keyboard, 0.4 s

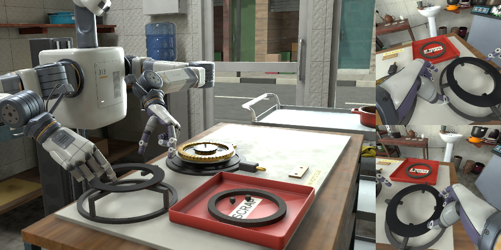R -209 302 817, 36 85 38, 73 0 -68, 55, tips 15 -1 125, 15 94 125, 6 44 74, -10 41 66, -21 39 59. L -94 302 971, -27 86 -44, -86 0 51, 54, tips 15 0 125, 15 -94 125, 6 -43 75, -10 -40 66, -22 -39 60. Base. Camera 406, -1 23 97, 100 3 0

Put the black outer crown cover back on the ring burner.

R> a10 s13 e1 L> a9 s13
